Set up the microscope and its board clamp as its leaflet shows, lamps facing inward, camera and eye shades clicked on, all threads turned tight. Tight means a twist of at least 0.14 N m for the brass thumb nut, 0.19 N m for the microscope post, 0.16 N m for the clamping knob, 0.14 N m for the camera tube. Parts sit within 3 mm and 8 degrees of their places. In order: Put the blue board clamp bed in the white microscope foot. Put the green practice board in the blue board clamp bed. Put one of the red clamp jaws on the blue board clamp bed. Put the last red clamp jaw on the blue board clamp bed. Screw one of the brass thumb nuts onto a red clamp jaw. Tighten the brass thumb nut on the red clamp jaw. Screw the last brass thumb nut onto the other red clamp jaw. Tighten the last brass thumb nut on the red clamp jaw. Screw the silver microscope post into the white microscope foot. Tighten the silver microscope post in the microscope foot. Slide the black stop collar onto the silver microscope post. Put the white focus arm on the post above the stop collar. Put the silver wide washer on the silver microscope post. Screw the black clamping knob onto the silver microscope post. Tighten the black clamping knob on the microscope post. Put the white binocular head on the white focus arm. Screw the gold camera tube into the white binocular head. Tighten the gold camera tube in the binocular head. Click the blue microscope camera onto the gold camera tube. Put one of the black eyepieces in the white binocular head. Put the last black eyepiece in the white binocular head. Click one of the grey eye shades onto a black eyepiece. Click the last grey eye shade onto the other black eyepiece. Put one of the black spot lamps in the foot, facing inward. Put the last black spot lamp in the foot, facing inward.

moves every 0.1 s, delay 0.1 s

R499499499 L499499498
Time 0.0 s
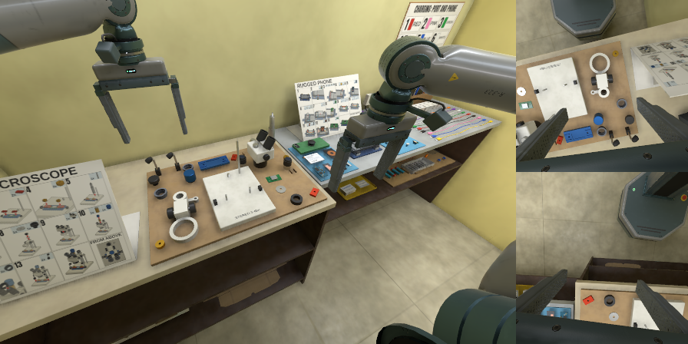C541 R562588340500600500405500468128e641535312 L436568364500600500405500467128e388514294 E481540

B503497501
B509489503
L500500500 B518478507
B528467510
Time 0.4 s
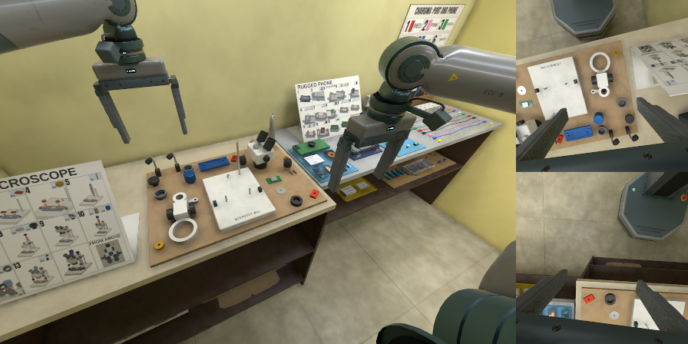C540 R563588341500600500405500468128e642535313 L436568364500600500405500467128e389514296 E481540

B535459513
B540453514
B542451515
B541452515
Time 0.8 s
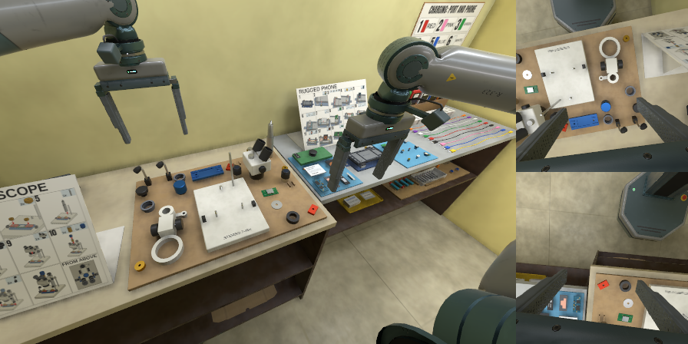C541 R562588341500600500405500468128e639535308 L436569364500600500405500467128e387514292 E481540

B538456514
B533461512
B526470509
R499498497 B517480506
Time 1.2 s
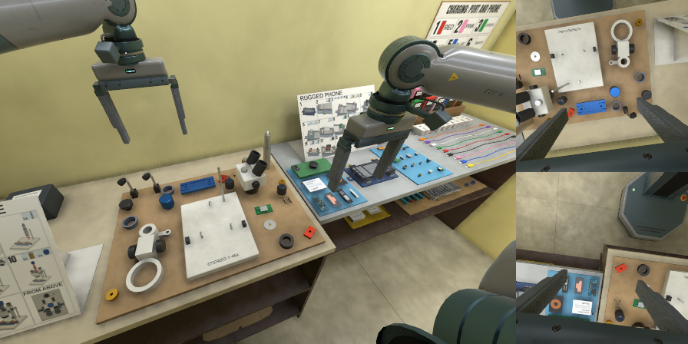C541 R562588340500600499405500468128e640535311 L435569363500600499405500467128e387514292 E481540

hold
hold
hold
hold
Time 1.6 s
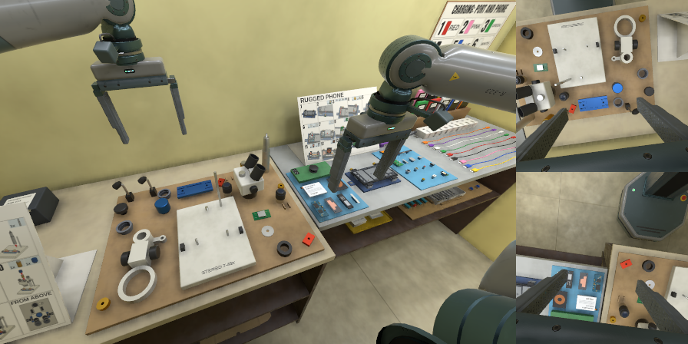C540 R562588340500600500405500467128e641535312 L435568363500600500405500467128e388514294 E481540

hold
hold
hold
hold
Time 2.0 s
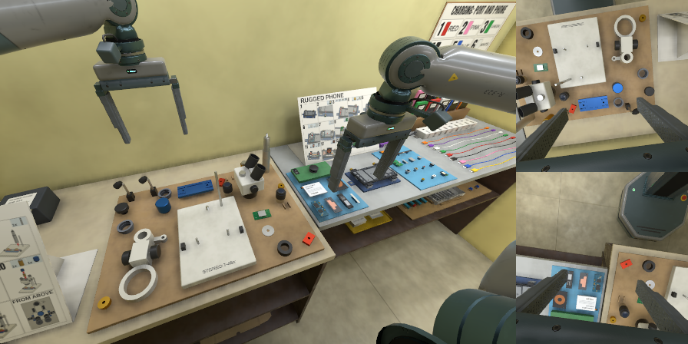C541 R562588340500600499405500468128e641535311 L436569364500600500405500467128e388514293 E481540

hold
E509503
L500500499 E531513
E558524
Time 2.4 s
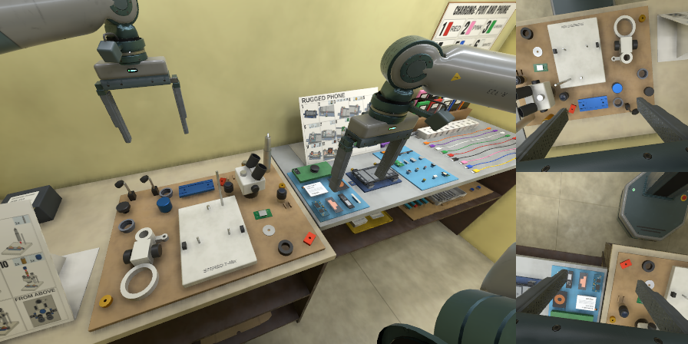C541 R566588339500600500404500471128e643535307 L440568366500600500404500471128e391514298 E483541

E574531
E568528
E545518
R499499499
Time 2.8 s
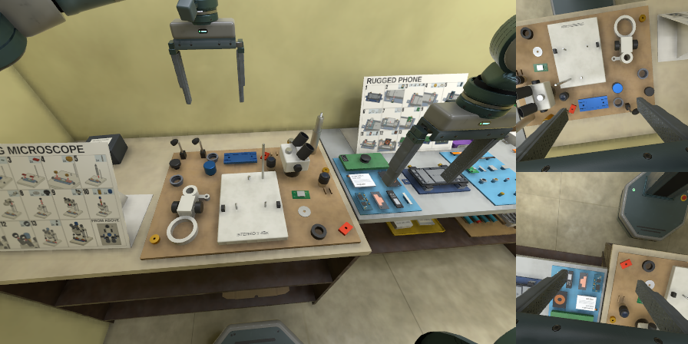C548 R594585318500600500400500498128e660532267 L480566378500600500400500497128e414511326 E498547

hold
hold
hold
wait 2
L501510502500508500460
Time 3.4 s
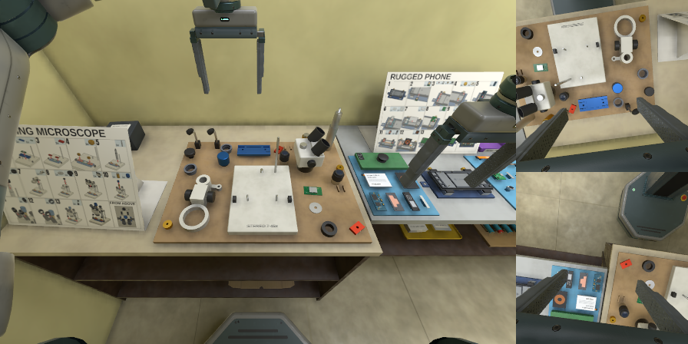C548 R596585315500600500400500501128e661532262 L484566379500600500400500500128e417511328 E500548

L503523506500517500460
L507538511500528500460
L509548516500535500477
L511553517500539500500e513535514
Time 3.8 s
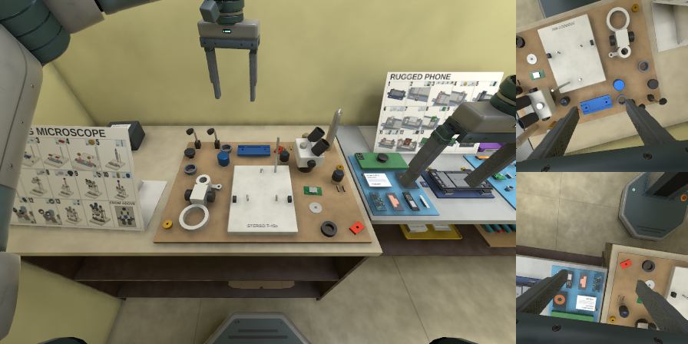C548 R596585315500600500400500501128e661532262 L486575382500600499403500524072e418518331 E500548

L511555518501541499500
L511556518501542499500
L511556518501542499500
L512556519501542500500
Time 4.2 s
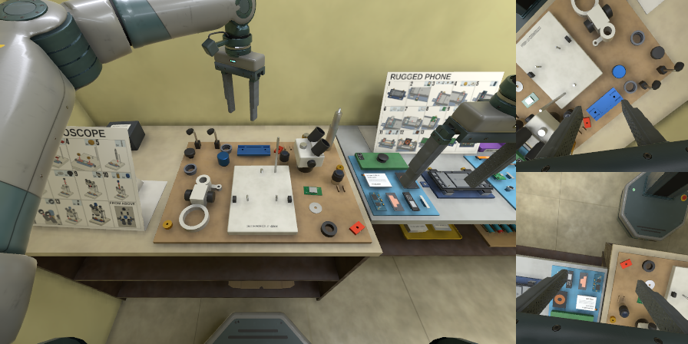C548 R596585315500600500400500500128e661532262 L490593388500600499423501563072e422529336 E500548

L512556519501542500500
L512556519501542500500e523536508
L512556518501541500500
L510555516501540500500
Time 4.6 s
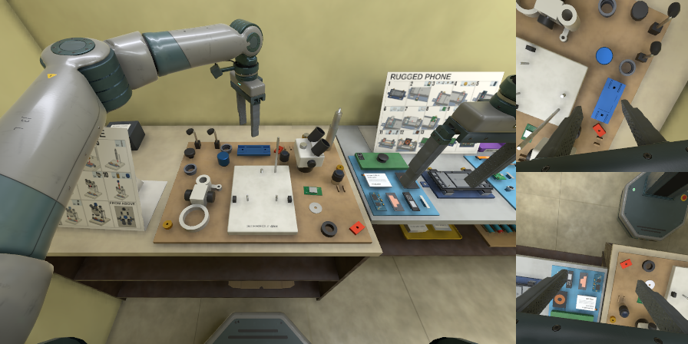C548 R596585315500600500400500501128e661532262 L494610394500600499458501591072e429541338 E500548

L509553514501538500500
L506546510501532500500
L504538506501524500500
L501524502501515500500
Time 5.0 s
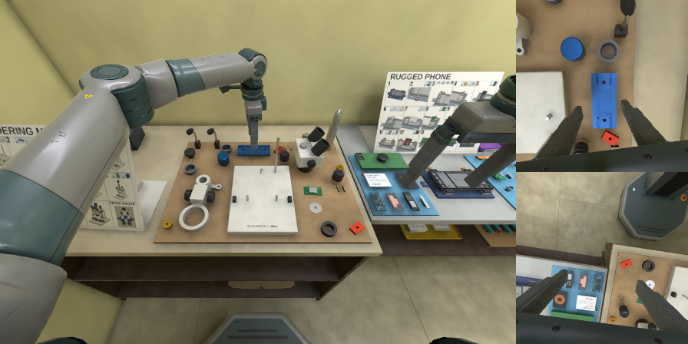C548 R596585315500600500400500501128e661532262 L497626398500600499494501600072e435551339 E500548

hold
hold
hold
hold
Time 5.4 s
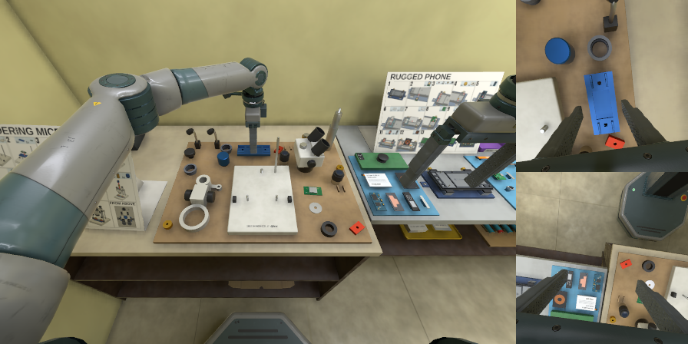C548 R596585315500600500400500500128e661532262 L497629398500600500501500600072e435553340 E500548

hold
hold
hold
L498498498
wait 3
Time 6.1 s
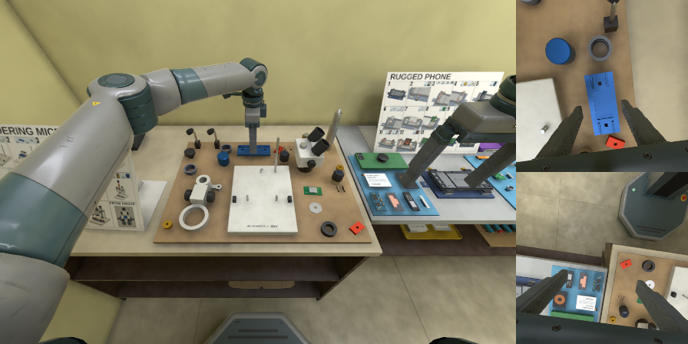C548 R596585315500600500400500501128e661532262 L497629398500600500501500600072e434553340 E500548

L500507499500500499500
L500516500e505508500
L500522500
L499521500
L500514500
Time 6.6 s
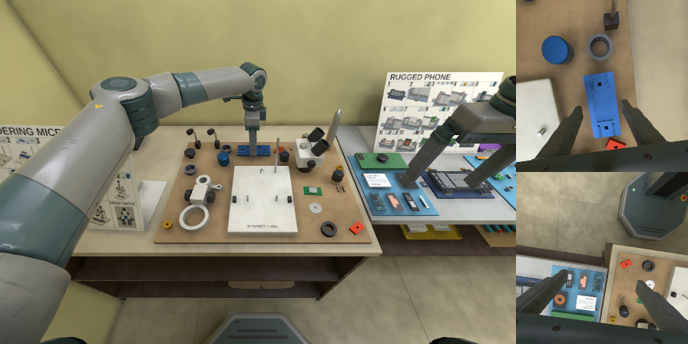C548 R596586315500600500400500501128e661532262 L497635398500600500501500600072e435556339 E500548

L499507499
hold
hold
hold
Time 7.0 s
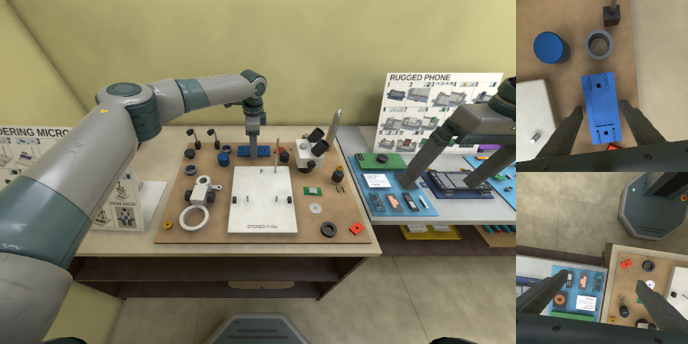C548 R596586315500600500400500501128e661532262 L497637398500600500501500600072e435557339 E500548

L499498499500500500476
hold
hold
L499496498
L498486497501500499492
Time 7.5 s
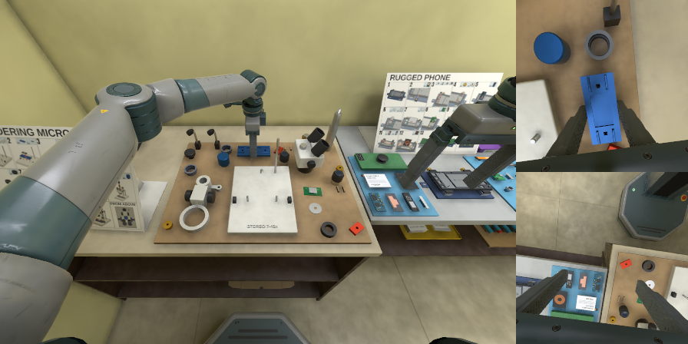C548 R596586315500600500400500501128e661532262 L497637398500600500501500600056e435557339 E500548

L495473494
L486460485
L477454474500500500500
L468453462e450470492
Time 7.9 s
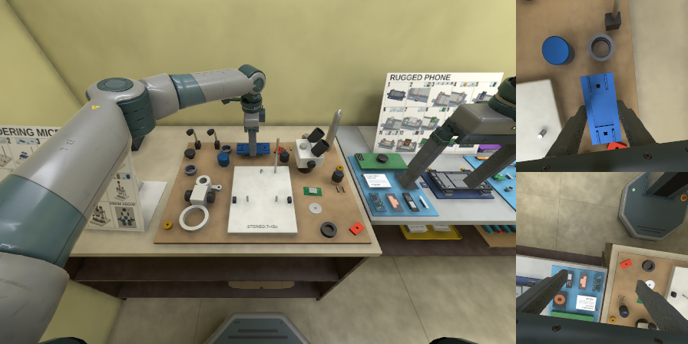C548 R596586315500600500400500501128e661532262 L495630396501600501501499600056e428552339 E500548

L465457453e447470489
L469464443
L476471436
L487480430
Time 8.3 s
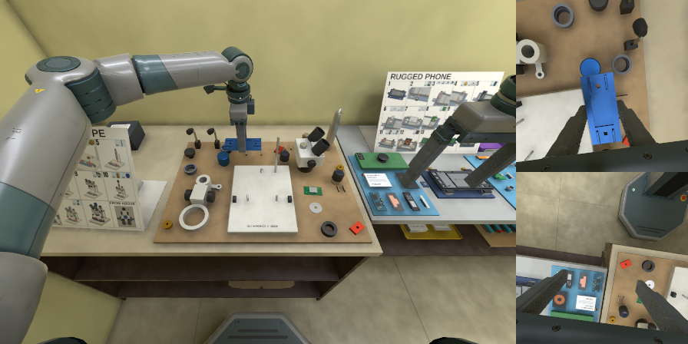C548 R596585315500600500400500500128e661532262 L485615380501600502501498600056e411542335 E500548

L497488427e473489490
L508496426e488493495
L518501428e499495499
L531506434e515498505
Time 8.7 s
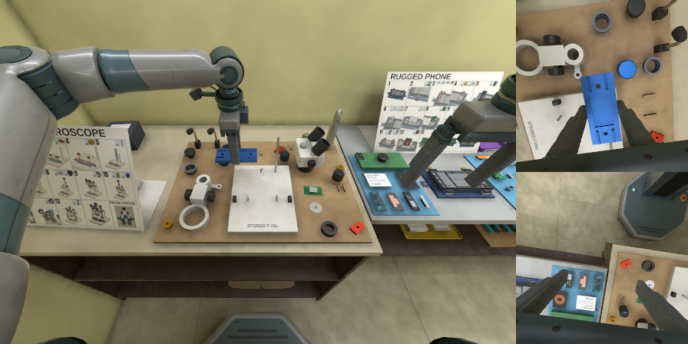C548 R596585315500600500400500501128e661532262 L485613361501600502501498600056e404539332 E500548

L540509441
L545513450
L544517460
L534522472
